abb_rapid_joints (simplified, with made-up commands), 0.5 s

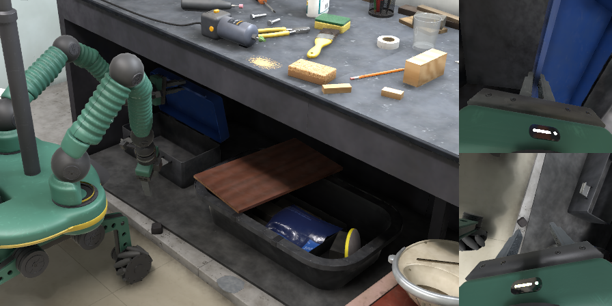R joints 28 30 38 142 -148 4 25, 401 -93 250, 28 27 -92, 77 52 38, 69. L joints 16 59 16 89 -7 -47 -100, 801 239 377, 99 1 -14, -14 0 -99, 14. Torso joints 14. Base. Camera -702 -1706 1508, 58 64 -51, 74 -67 0
T_ROB_R: MoveAbsJ [28.4,29.6,37.5,141.8,-147.8,4.5,25.4], v10, fine, tool0;
T_ROB_R: g_MoveTo 69.2;
T_ROB_L: MoveAbsJ [16.0,58.7,16.0,88.6,-6.7,-47.4,-100.0], v10, fine, tool0;
T_ROB_L: g_MoveTo 14.5;
Set_torso [13.7];
Set_base [0.0,0.0,0.0];

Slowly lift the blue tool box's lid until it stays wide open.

T_ROB_R: MoveAbsJ [28.4,29.8,37.5,141.8,-147.9,4.6,25.4], v10, fine, tool0;
T_ROB_L: MoveAbsJ [13.9,62.4,15.7,74.4,-5.6,-33.2,-100.4], v150, fine, tool0;
T_ROB_L: g_MoveTo 12.0;
